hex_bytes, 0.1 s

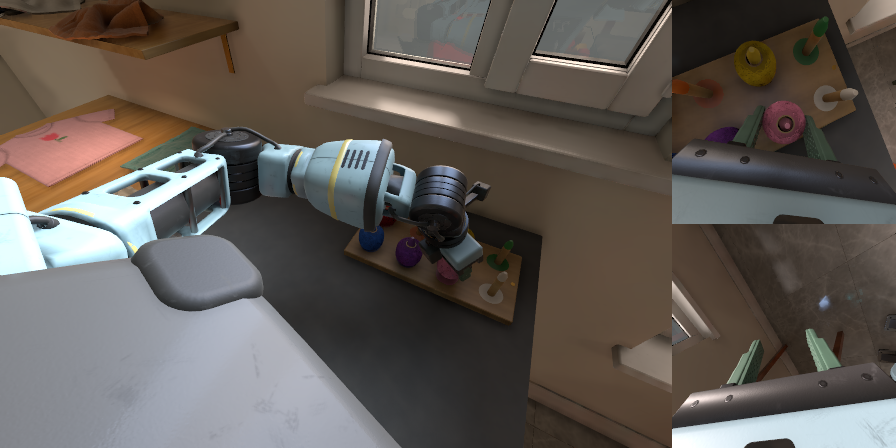R 393 609 -224, 34 87 34, -64 48 -60, 60. L 223 456 342, 40 90 17, 41 -1 -91, 52. Base. Head 46 46. Camera 1263, 0 72 70, 100 0 0

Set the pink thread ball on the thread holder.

8008008008008008007357F08008208008008008C1800800800800800
